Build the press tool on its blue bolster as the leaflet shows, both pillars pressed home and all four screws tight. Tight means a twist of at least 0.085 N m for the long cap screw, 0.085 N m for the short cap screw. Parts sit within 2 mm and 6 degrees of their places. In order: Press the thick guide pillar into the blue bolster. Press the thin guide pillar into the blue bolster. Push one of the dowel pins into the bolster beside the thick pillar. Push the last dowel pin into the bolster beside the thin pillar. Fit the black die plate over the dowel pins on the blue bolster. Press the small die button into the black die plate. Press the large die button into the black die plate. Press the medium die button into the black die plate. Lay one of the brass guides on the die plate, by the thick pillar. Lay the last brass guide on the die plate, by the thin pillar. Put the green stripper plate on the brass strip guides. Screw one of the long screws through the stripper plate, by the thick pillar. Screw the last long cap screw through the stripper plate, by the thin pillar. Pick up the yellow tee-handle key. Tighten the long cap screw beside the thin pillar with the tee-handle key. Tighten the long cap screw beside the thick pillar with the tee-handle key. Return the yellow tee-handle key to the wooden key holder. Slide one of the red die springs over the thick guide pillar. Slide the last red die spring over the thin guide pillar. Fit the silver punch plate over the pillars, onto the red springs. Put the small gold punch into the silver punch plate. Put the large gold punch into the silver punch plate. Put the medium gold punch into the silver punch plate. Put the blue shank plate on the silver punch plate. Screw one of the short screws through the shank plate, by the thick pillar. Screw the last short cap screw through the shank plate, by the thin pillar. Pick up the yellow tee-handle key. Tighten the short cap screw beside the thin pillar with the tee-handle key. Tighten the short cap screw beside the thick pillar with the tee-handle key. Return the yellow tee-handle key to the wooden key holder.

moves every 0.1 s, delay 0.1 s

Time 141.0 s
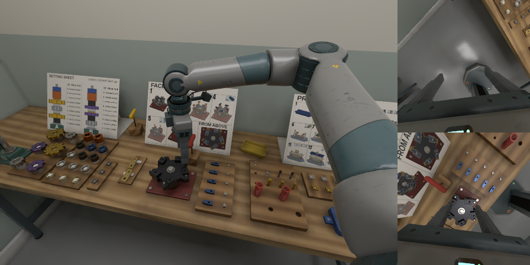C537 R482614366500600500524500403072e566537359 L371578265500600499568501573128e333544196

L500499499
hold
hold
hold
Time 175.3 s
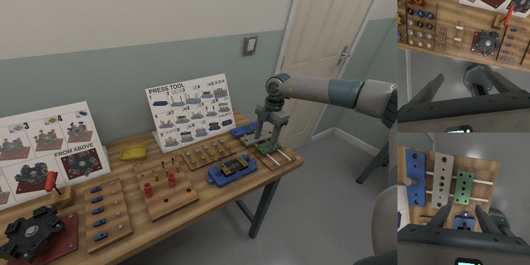C537 R571634405500600498546498411072e619552337 L371578265500600499568500573128e334543197

R522507515
R514507509502500500500
R508506504
hold
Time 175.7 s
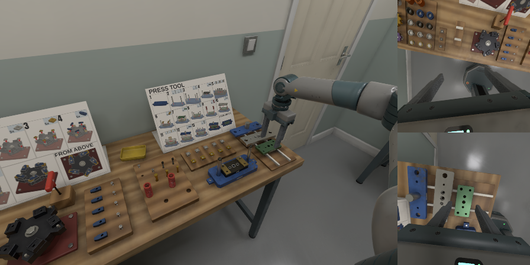C537 R578637409500600500546500411072e619554336 L371578265500600499568501573128e334543197

R501500500
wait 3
R500499499
hold
hold
R500508498500500500494
R501517498
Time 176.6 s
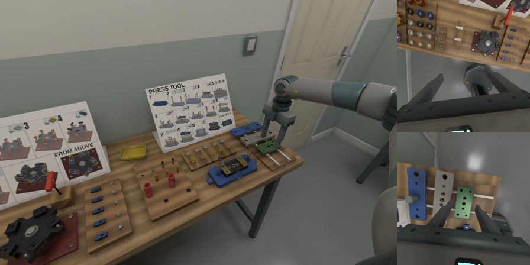C537 R578637410500600500546500411072e619554336 L371578265500600499568501573128e334543197

R501520498
R501517499
R500511499
R500507499
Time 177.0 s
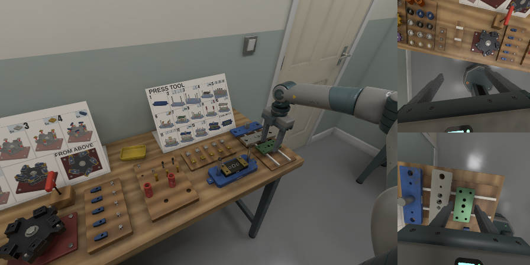C537 R578644409500600500546500411066e619557337 L371578265500600499568501573128e334543197

R500503499
hold
hold
R500499499500500500460
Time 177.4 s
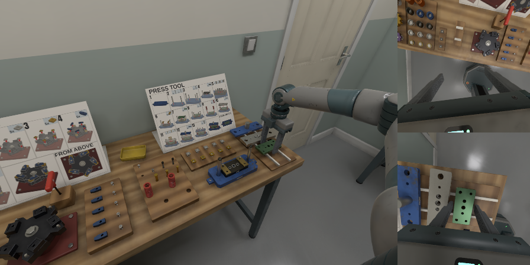C537 R578646409500600500546500411066e619557337 L371578265500600499568501573128e334543197

R500499499500500500460
R500499499500500500460
R500499498500500500490
R500499498500500500490
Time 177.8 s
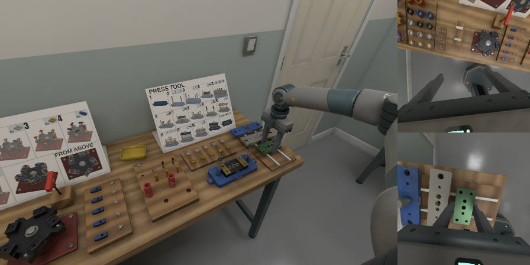C537 R578646409500600500546500411056e619557337 L371578265500600499568501573128e334543197

R500499498500500500490
hold
R500499499
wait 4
R500492499
R499484498
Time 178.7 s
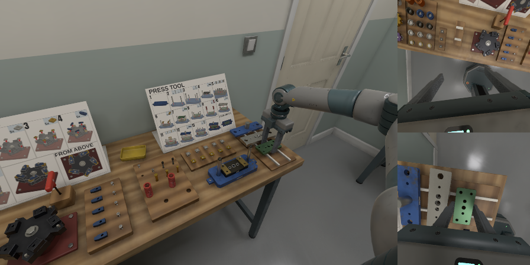C537 R578646409500600500546500411056e619557337 L371578265500600499568501573128e334543197

R492469494
R484456488e501483499
R476447482
R471444479
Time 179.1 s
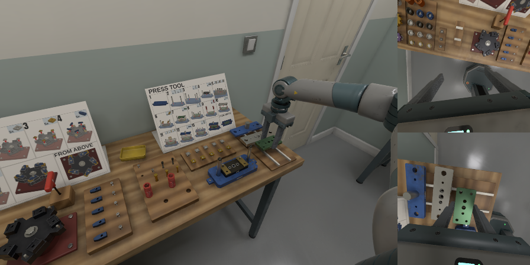C537 R573633406500600500546500411056e620552335 L371578265500600499568501573128e333543196

R467446477
R465450476
R459465471499499500500
R453480467
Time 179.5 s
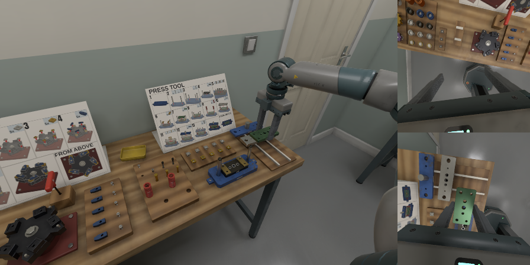C537 R561616397500600501546500411056e620547335 L371578265500600499568501573128e334543197

R448492463e484492512
R447497463500499501500e482491513
R447501463
R451508464
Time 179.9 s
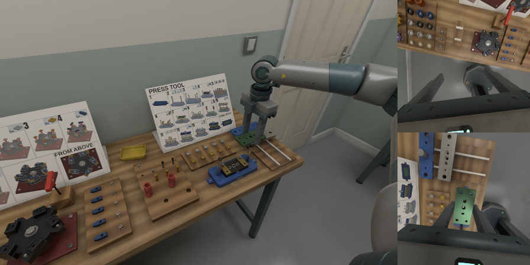C537 R542615385500600500547500412056e615544339 L371578265500600499568501573128e334543197

R464526474500499500500
R480541485
R492545493
R498538497
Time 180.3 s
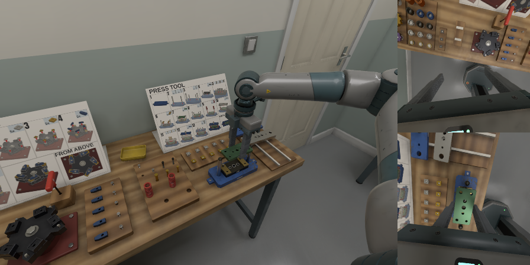C537 R533628378500600500547500412056e610548343 L371578265500600499568500573128e334543197

R500526498e495510504
R500516499e496505503
R500507499e497502502
Re498500501
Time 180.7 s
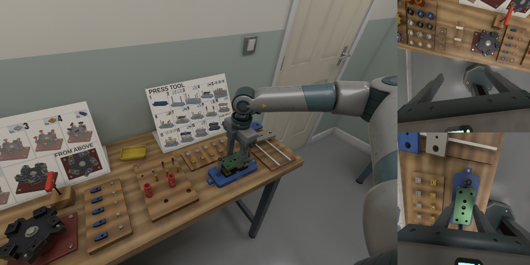C537 R532636378500600500547500412056e609551344 L371578265500600499568501573128e334544196

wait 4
R500498499
hold
hold
hold
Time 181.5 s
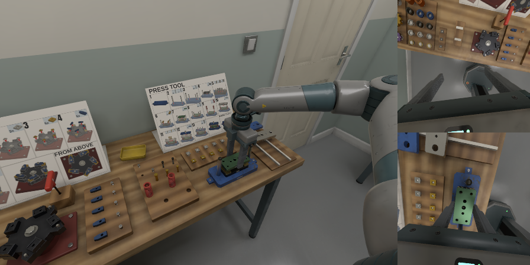C537 R532636378500600500547500412056e609551344 L371577265500600499568501573128e334543197

hold
R501499499
R501501499
R501502499
R500502499
R500503499
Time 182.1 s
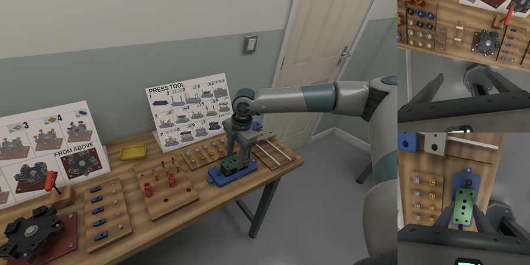C537 R532637378500600500547500412056e609551344 L371577265500600499568501573128e334543197

R500503499
R500503499
R501503499
hold
